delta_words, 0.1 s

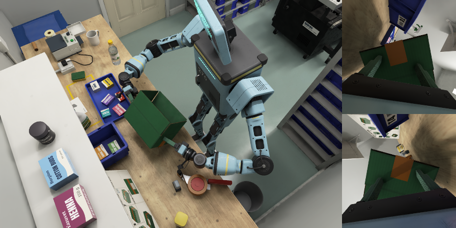R -234 1244 748, 43 10 -90, 19 96 20, 90. L -46 1246 520, -82 6 57, -20 -96 -19, 91. Base. Camera 1398, -2 87 49, 100 2 0

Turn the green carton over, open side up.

R right 4 down 2 near 4 tipaway 8 cw 5 tipright 9 close 1 L left 3 down 9 away 9 tipaway 5 ccw 5 tipright 12 close 1 B500500500
